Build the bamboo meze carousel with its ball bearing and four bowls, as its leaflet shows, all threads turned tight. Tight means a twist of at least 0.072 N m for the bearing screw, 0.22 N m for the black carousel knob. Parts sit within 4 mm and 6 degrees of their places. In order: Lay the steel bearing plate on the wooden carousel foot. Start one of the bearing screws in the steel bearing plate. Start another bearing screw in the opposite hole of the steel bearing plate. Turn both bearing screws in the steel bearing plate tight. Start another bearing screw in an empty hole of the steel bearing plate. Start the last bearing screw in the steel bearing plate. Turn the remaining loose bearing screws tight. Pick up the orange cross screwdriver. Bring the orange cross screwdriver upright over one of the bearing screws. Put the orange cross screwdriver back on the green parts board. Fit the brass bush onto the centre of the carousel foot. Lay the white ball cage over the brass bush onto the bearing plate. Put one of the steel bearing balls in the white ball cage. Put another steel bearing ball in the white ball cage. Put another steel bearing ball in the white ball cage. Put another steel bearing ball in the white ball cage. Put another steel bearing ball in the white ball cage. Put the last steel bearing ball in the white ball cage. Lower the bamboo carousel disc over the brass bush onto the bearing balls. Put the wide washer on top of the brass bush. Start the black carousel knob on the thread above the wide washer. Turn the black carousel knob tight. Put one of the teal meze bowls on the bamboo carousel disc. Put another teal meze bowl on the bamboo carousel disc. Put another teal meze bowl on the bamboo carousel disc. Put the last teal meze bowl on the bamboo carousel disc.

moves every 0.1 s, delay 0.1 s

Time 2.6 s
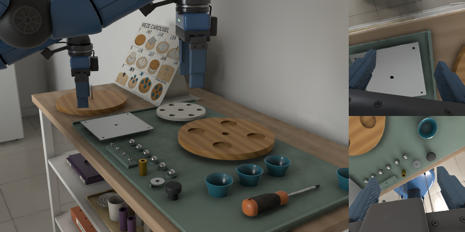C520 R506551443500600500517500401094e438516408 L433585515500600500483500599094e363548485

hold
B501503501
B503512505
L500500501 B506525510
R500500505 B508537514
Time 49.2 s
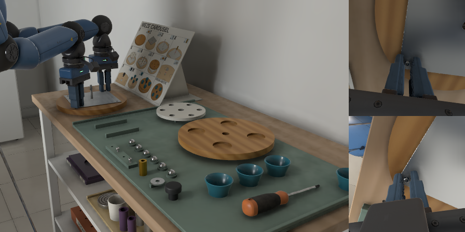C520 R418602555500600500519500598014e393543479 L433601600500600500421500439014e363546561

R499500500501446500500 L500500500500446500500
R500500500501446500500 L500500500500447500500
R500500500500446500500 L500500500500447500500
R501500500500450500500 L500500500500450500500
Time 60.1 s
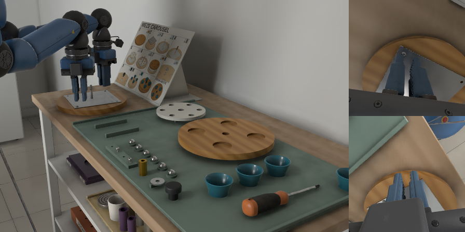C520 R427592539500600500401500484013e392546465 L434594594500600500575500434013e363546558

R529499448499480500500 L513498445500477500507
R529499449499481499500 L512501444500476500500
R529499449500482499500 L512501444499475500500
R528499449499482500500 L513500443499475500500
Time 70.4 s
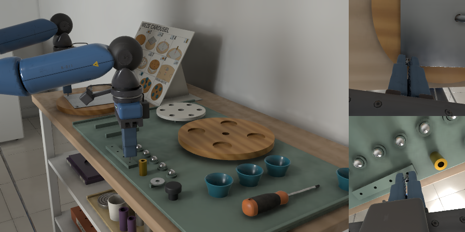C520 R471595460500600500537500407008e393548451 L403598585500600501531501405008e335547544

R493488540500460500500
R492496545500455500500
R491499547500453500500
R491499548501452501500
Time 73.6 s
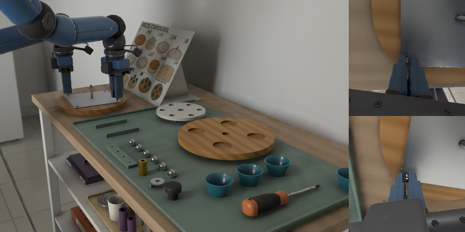C520 R448599570500600500425500566008e411527501 L403599585500600501531501405008e335547544

hold
R501501501
hold
hold
L499502500
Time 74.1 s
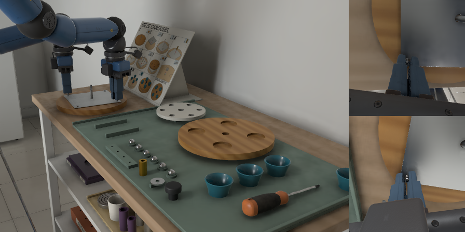C520 R448600570500600500425500566008e411527501 L403599585500600501531501405008e335547544

L499499500
L498499500
L498500500
L499503500
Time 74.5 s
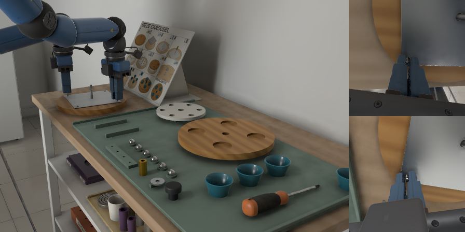C520 R449600570500600500425500566008e411527501 L402599585500600500531500405008e334547543

L500505500
L500505500
hold
hold
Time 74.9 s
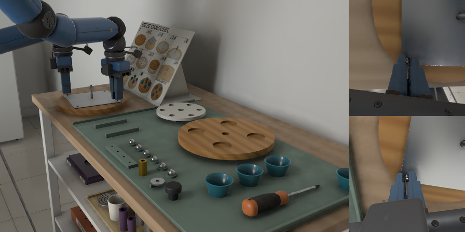C520 R449600570500600500425500566008e411527501 L402599585500600501531501405008e334547543

L500502500
L500499500
L501499499
L501500498
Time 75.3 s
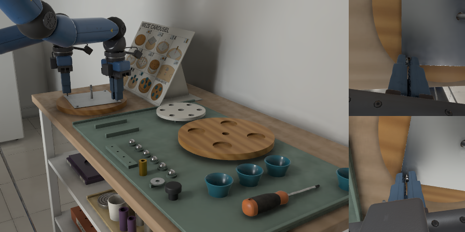C520 R449600570500600500425500566008e411527501 L402598585500600500531500405008e334547543

L501503498
L500505499
L500503500
hold
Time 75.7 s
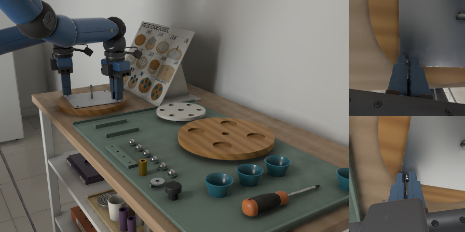C520 R449600570500600500425500566008e411527501 L402600585500600500531500405008e334547543

hold
R500503500 L500503501
R500506500500504500500 L500506501500504500500
R500505500500523500500 L501504500500523500500
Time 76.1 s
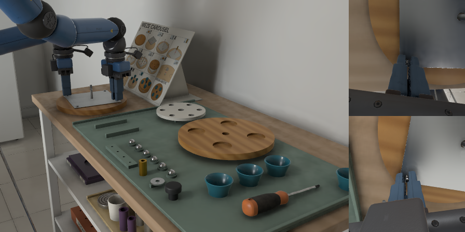C520 R448601570500600500426500568008e411526501 L402601585500600500529500404008e334547543

R501501500500544500500 L500501500500543500500
R501501500500552500500 L500501500500552500500
R501501501500554500500 L500501500500554500500
R501501501500554499500 L501501500499554500500
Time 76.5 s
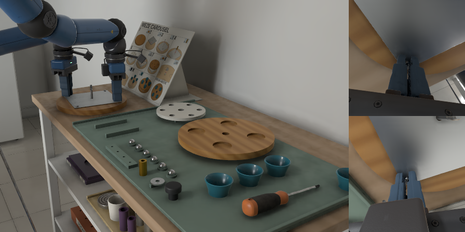C520 R448601570500600500492500600008e411526501 L402601585500600501456501410008e334547543

R501501501500554499500 L501501500499553500500
R501501501500554500500 L501501500500554500500
R501501501501554500500 L501501500500554500500
R501501501501554500500 L501501500500553500500
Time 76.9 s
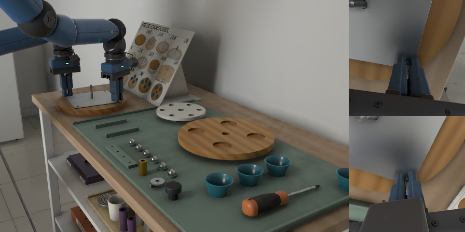C520 R448601570500600500568500573008e411526501 L402601585500600500404500472008e334547543

R501501501500554500500 L501501500500553500500
R501501501500554500500 L501501500500554501500
R501501501500554500500 L501501499500554501500
R501501501500554500500 L501501499500554500500
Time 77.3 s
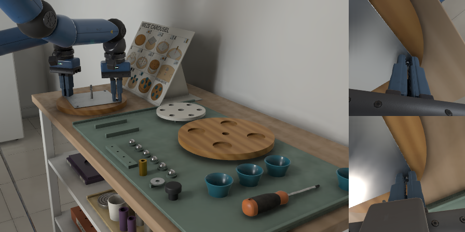C520 R448601570500600500600500499008e411526501 L403601585500600501414500552008e334547544

R501501502500554499500 L500501499499554500500
R501501502501554499500 L500500499499554501500
R502501501501554499500 L500500499500553501500
R502501501501554500500 L500500499500553500500
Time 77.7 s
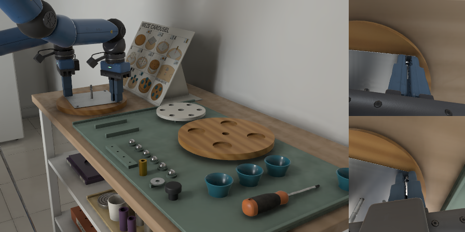C520 R448601570500600500566500425008e411526501 L403601585500600500481500598008e334547544

R502501501501554500500 L500500499500554500500
R502501501500554499500 L500500499500554500500
R502501501500554499500 L500500499500554500500
R502501501501554499500 L500500499500554501500
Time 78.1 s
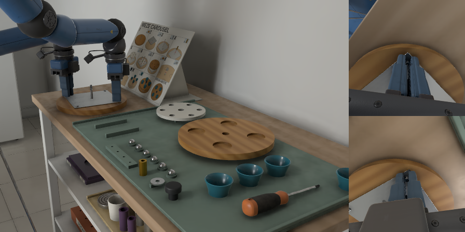C520 R448601570500600499490499401008e411526502 L403601585501600500560499580008e334547543

R502501501501554500500 L499500500500553501500
R502501501501554500500 L499500500500553500500
R502501501500554499500 L499500500500554500500
R502501500500554499500 L499500500500554500500
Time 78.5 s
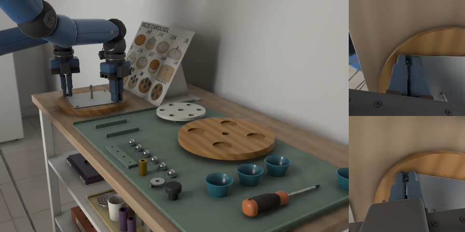C520 R448601570500600500419499441008e411526502 L403601585500600500600500510008e334547543

R502501500500554499500 L499500500500553500500
R502501500500554499500 L500500500500553500500
R502501500500550499510 L500500500500550501510
R501501500500531500506 L500500500500531501506
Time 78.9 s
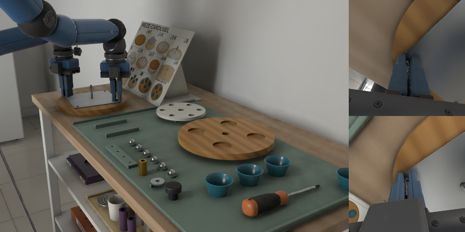C520 R448601570500600500401500517008e411526502 L402601585500600500576500435008e334547543

R501501500500511500500 L500500500500510500500
hold
R500499500 L500500500500500500500
hold
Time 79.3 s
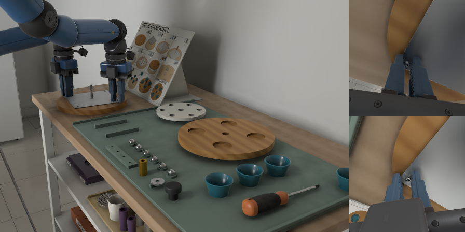C520 R449601570500600500404500527018e412526502 L402602585500600500570500428014e334547543

hold
hold
hold
hold
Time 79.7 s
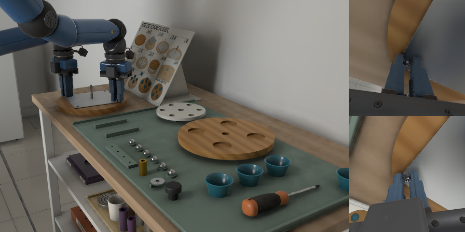C520 R449601570500600500404500527014e411526502 L402602585500600500570500428014e334547543

hold
R500500500
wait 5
R499499499
hold
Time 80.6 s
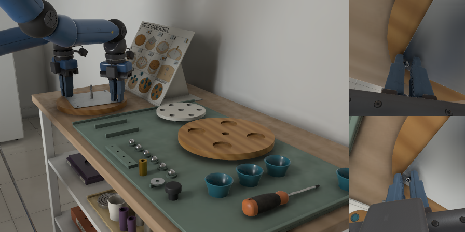C520 R449601570500600500404500527014e411526501 L402602585500600500570500428014e334547543

hold
hold
R499501500
R499501500500496500500 L501499501500496500500
R500500499500477500500 L501499501500477500500
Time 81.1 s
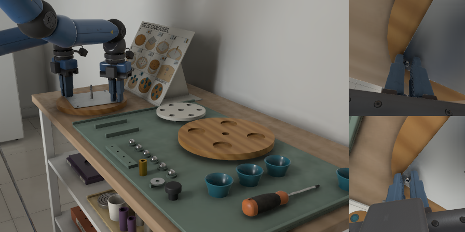C520 R448602570500600500403500524014e411526501 L403601585500600500572500430014e334547543

R500500499500456500500 L500500500500457500500
R500500500500448500500 L499500499500448500500
R500500500500447500500 L499500499500446500500
R500500500500446500500 L500500500500446500500
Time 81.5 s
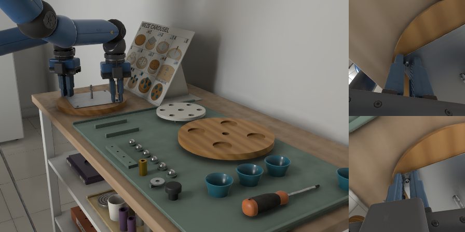C520 R448602570500600500412500452014e411526501 L402601585500600500600500497014e334547543

R500500500500446500500 L500500500500447500500
R500500500500446500500 L500500500500447500500
R499500500500447500500 L500499500500446500500
R499500500500447500500 L500499500500446500500
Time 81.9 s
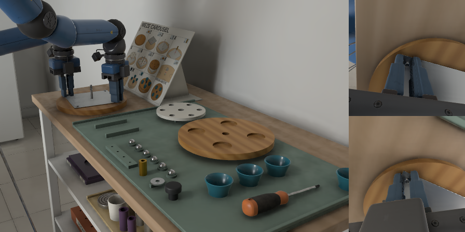C520 R448602570500600500476500403014e411527501 L402601585500600500570500572014e334547543

R500500499500446500500 L500500500500446500500
R501500499500446500500 L500500500500446500500
R500500500500446500500 L500500500500447500500
R500500500500447500500 L500500500500447500500
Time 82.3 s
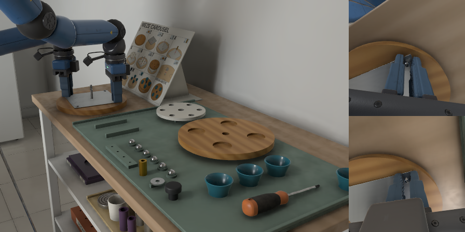C520 R448602570500600500556500417014e411527501 L402601585500600500494500600014e334547543

R500500500500447500500 L500500500500446500500
R500500500499446500500 L500500500500446500500
R500500500499446500500 L500499500500446500500
R500500500500446500500 L500499500500447500500
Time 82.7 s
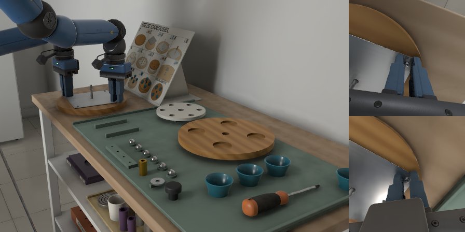C520 R448602570500600500599500486014e411526501 L402601585500600500422500562014e334547543

R500500500500446500500 L500500500500447500500
R500500500500447500500 L500500500500446500500
R499500500500447500500 L500500500500446500500
R500500500500446500500 L500500500500446499500
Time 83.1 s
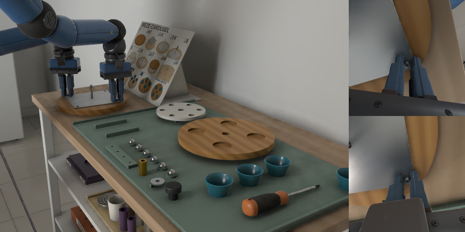C520 R448602570500600500578500563014e411527501 L403602585500600500401500484014e334547544

R500500500500446500500 L500500499500446499500
R500500500500446500500 L500499499500447500500
R500500500500446500500 L500499500500447500500
R500500500500446500500 L500500500500446500500
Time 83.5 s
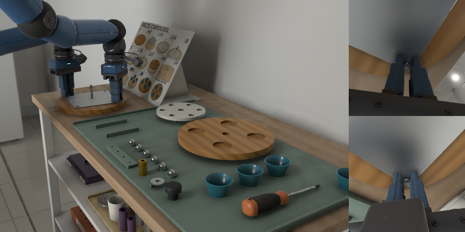C520 R448602570500600500505500600014e411526501 L403601585500600500445500416014e334547544

R500500500500447500500 L499500500500446500500
R499500500500447500500 L500500500500446500500
R499500499500450500500 L500500500500450500500
R500500499500469500500 L500500500500470500500
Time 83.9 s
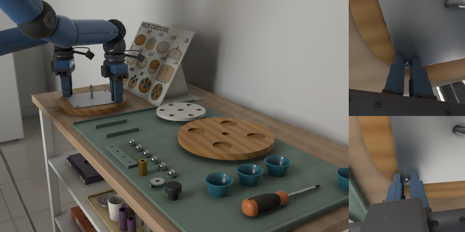C520 R448602570500600500431500573014e411527501 L403602585500600500523500403014e334547544

R500500500500490500500 L500499500500490500500
hold
R500500500500500500486 L500500500500500500486
hold
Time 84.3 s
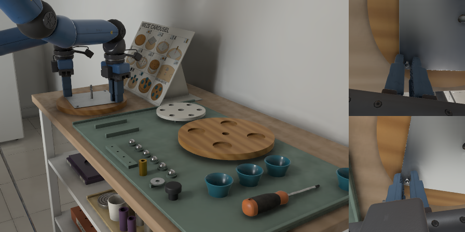C520 R448602570500600500425500566014e411527501 L403601585500600500532500405014e334547544

hold
hold
hold
hold
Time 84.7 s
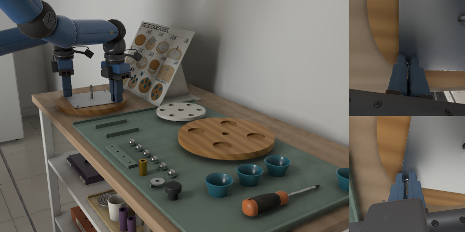C520 R448602570500600500425500566008e411527501 L403602585500600500532500405008e334547544

R500500500500504500500 L500500500500504500500
R500500500500523500500 L500500500500523500500
R500500500500543500500 L500500500500544500500
R500500500500552500500 L500500500500552500500
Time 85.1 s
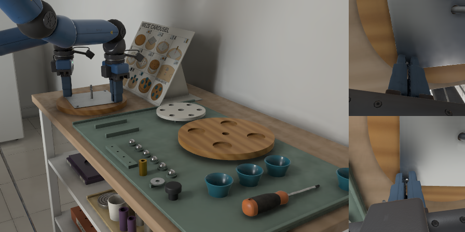C520 R448602570500600500452500588008e411527501 L403602585500600500497500400008e334547544

R500500500500554500500 L500500500500553500500
R500500500500554500500 L500500500500554500500
R500500500500553500500 L500499500500554500500
R500500500500554500500 L500499500500554500500
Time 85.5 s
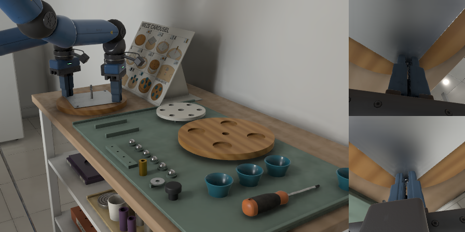C520 R448602570500600500533500595008e411526501 L403602585500600500424500435008e334547544

R500500499500554500500 L500499500500553500500
R500500499500553500500 L500499500500553500500
R500500499500554500500 L500499500500554500500
R500500499500554500500 L500499500500554500500
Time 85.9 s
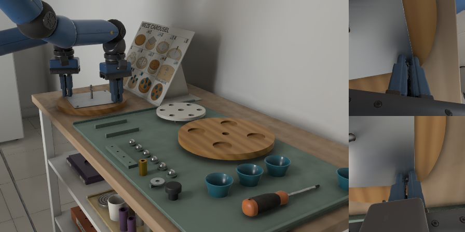C520 R448602570500600500592500539008e411527501 L402602585500600500401500513008e334547543

R500500499500554500500 L500499500500554500500
R500500500500554500500 L500499500500554500500
R500500500500554500500 L500499500500553500500
R500500500500553500500 L500499500500553500500
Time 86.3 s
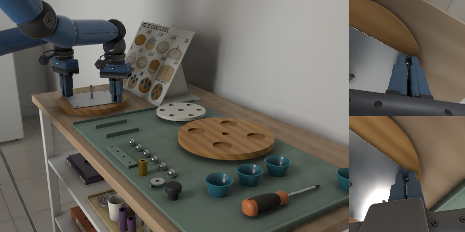C520 R448602570500600500591500458008e411527501 L402602585500600500442500582008e334547543

R500500499500553500500 L500499500500554500500
R500500499500554500500 L500499500500554500500
R500500499500554500500 L500499500500554500500
R500500500500554500500 L500499500500554500500
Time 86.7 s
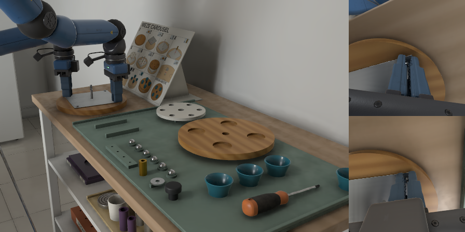C520 R448602570500600500530500405008e411527501 L402602585500600500522500598008e334547543

R500500500500554500500 L500499500500553500500
R500500500500554500500 L500499500500554500500
R500500500500553500500 L500499500500554500500
R500500500500553500500 L500499499500553500500
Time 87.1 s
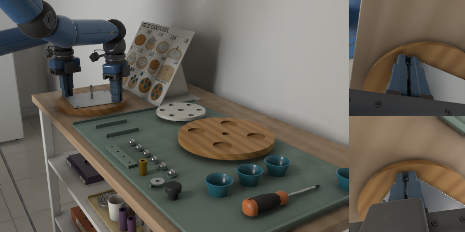C520 R448602570500600500450500413008e411526501 L402602585500600500587500550008e334547543

R500500500500554500500 L500499499500554500500
R500500500500554500500 L500499499500554500500
R500500500500554500500 L500499500500554500500
R500500500500554500500 L500499500500554500500
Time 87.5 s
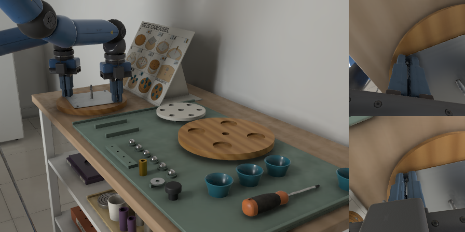C520 R448602570500600500402500479008e411526501 L403602585500600500595500469008e334547543

R500500500500550500510 L500499500500550500510
R500500500500531500506 L500499500500530500506
L500499500500510500500
hold
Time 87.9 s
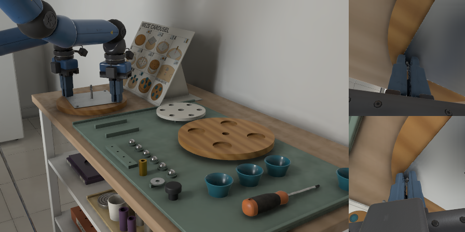C520 R448602570500600500404500527012e411526501 L403601585500600500570500428018e334547543

hold
hold
hold
hold
R500500500500477500500 L499500499500477500500
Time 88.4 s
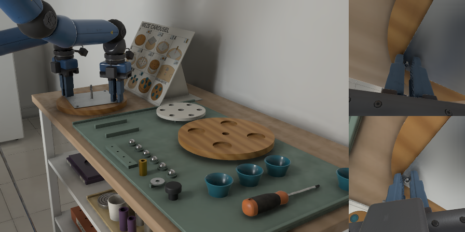C520 R448602570500600500402500521014e411526501 L403601585500600500574500432014e334547544

R500500500500454500500 L500500499500454500500
R500500500500447500500 L500500500500447500500
R500500500500446500500 L500500501500446500500
R500500500500446500500 L500500500500446500500
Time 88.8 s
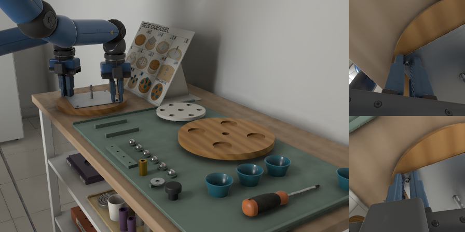C520 R448602570500600500412500452014e411526501 L402602585500600500600500497014e334547543

R499500500500446500500 L500499500500446500500
R499500499500446500500 L500499500500446500500
R500500499500447500500 L500500500500447500500
R500500500500447500500 L500500500500447500500
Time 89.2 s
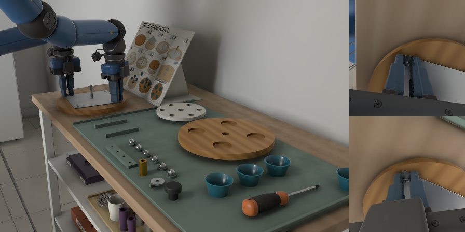C520 R448602570500600500476500403014e411527501 L403601585500600500570500572014e334547543

R500500500500446500500 L500500500500446500500
R500500500500446500500 L500500500500446500500
R500500500500447500500 L500500500500447500500
R500500500500447500500 L500500499500447500500
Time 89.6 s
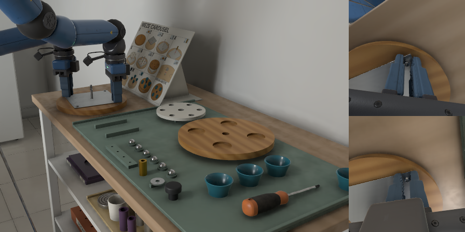C520 R448602570500600500556500417014e411527501 L403602585500600500494500600014e334547543

R500500500500446500500 L500499499500446500500
R501500500500446500500 L500499500500446500500
R501500500500446500500 L500500500500446500500
R500500500500446500500 L500500500500446500500
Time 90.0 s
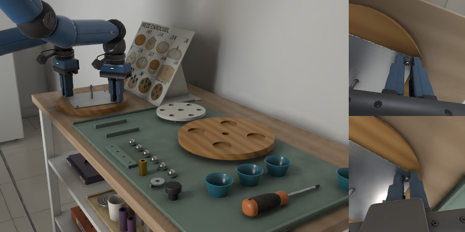C520 R448602570500600500599500486014e411527501 L403601585500600500422500562014e334547544

R500500500500446500500 L500500500500447500500
R500500500500446500500 L500500500500447499500
R500500501500447500500 L500500500500446499500
R499500501500447500500 L500500500500446500500
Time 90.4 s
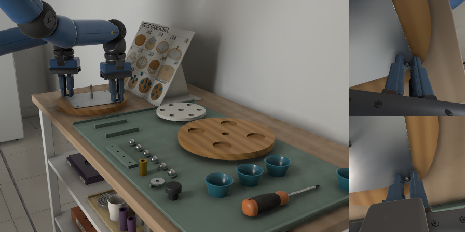C520 R448602570500600500577500563014e411526501 L403602585500600500401500484014e334547543

R499500500500446500500 L500500501500446500500
R500500500500446500500 L500500500500446500500
R500500500500446500500 L500499500500447500500
R500500500500446500500 L500499500500447500500
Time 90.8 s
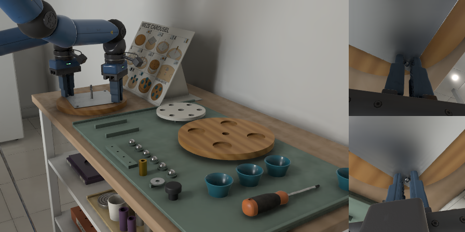C520 R448602570500600500505500600014e411526501 L403602585500600500445500416014e334547544

R500500500500447500500 L499500500500446500500
R499500500500447500500 L499500500500446500500
R499500500500450500500 L500500500500450500500
R500500499500469500500 L500500500500469500500
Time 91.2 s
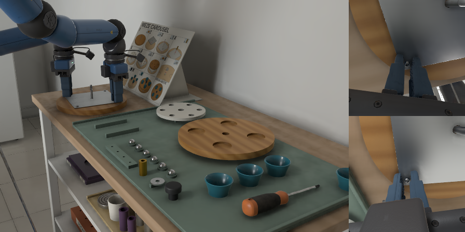C520 R448602570500600500431500573014e411526501 L402602585500600500523500403014e334547544

R500500499500489500500
L500499499
R500500500500500500486 L500499499500500500486
hold
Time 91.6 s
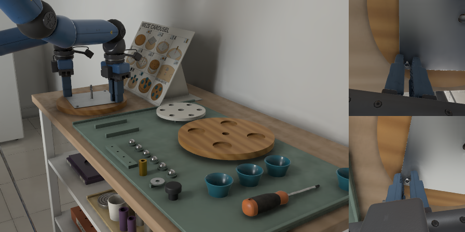C520 R448602570500600500425500566014e411527501 L403601585500600500532500405014e334547544

hold
hold
hold
hold
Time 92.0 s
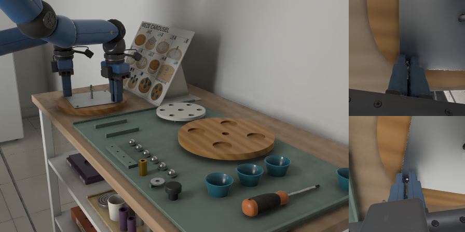C520 R448602570500600500425500566008e411526501 L402601585500600500532500405008e334547544

R500500500500504500500 L500500500500504500500
R500500500500524500500 L500500500500523500500
R500500500500544500500 L500500500500544500500
R500500500500552500500 L500500500500552500500
